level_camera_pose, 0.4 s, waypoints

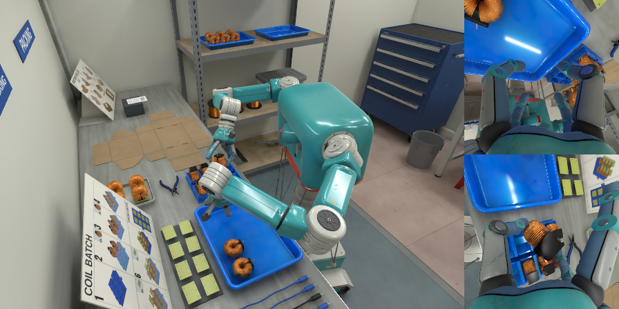R -62 654 866, -20 80 -57, -89 9 44, 55, tips 0 -35 123, 96 0 109, 0 33 123, -94 0 110. L -35 666 668, 9 87 49, -97 19 -16, 68, tips 0 41 123, 41 0 123, 0 -40 123, -41 0 123. Base. Camera 1604, -1 58 81, 100 2 0
R484663467480580443411509544055t500500500i500500500m500500500r500500500 L491667417509587549403519484068t500500500i500500500m500500500r500500500 B500500500

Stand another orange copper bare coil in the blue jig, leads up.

R487665471469588465434506575041t500525491m500468485 L494673404508597522401505514068
